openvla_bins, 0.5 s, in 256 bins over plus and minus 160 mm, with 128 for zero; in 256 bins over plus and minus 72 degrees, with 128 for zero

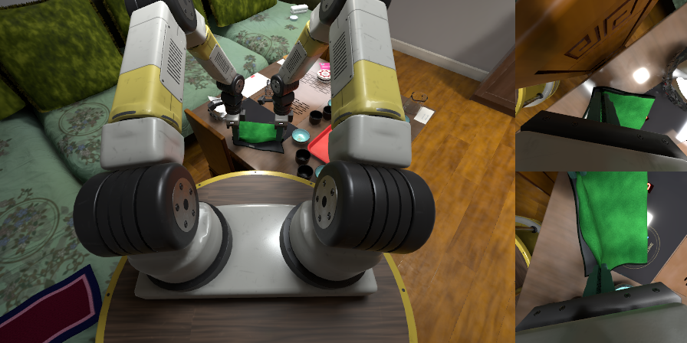R 91 -148 990, 0 58 81, 7 -81 58, 4. L -92 -154 1005, 0 58 82, 7 -81 58, 5. Camera 1391, 0 -58 -82

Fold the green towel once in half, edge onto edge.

128 128 128 128 128 129 84 128 128 128 128 128 128 84
